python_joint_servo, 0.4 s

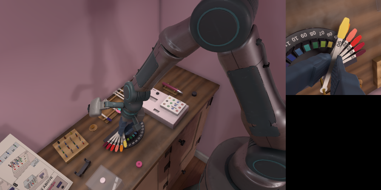R joints -13 26 123 41 19 12, 512 165 59, 21 26 -94, 56 76 34, 6. Torso joints 217. Camera 112 413 768, 49 -48 -73, -74 -67 -6
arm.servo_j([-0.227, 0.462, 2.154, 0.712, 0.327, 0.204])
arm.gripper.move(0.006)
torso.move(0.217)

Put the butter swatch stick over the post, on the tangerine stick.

arm.servo_j([-0.213, 0.487, 2.171, 0.901, 0.305, 0.004])
arm.gripper.move(0.004)
